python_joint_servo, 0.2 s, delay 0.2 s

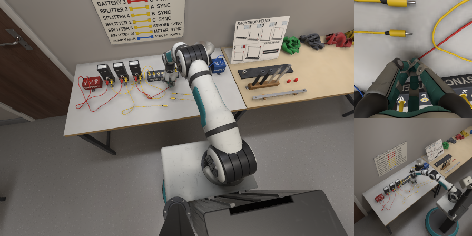R joints -9 70 63 0 46 -15, 721 103 780, 0 -1 -100, 91 41 0, 0, tips 0 -8 146, 8 -5 151, 11 5 152, 3 2 147, -6 -1 150. Torso joints 734. Base. Camera 5 177 1659, 44 -7 -90, -17 -99 0
arm.servo_j([-0.156, 1.228, 1.101, -0.007, 0.808, -0.266])
arm.gripper.move(0.000)
arm.move_thumb(0.000, -0.008, 0.146)
arm.move_index(0.008, -0.005, 0.151)
arm.move_middle(0.011, 0.005, 0.152)
arm.move_ring(0.003, 0.002, 0.147)
arm.move_little(-0.006, -0.001, 0.150)
torso.move(0.734)
base.move(0.000, 0.000, 0.000)

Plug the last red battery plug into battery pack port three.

arm.servo_j([-0.160, 1.160, 1.252, -0.006, 0.730, -0.066])
arm.gripper.move(0.060)
arm.move_thumb(0.000, 0.023, 0.121)
arm.move_index(-0.042, 0.014, 0.103)
arm.move_middle(-0.027, -0.037, 0.102)
arm.move_ring(0.027, -0.036, 0.105)
arm.move_little(0.043, 0.014, 0.103)
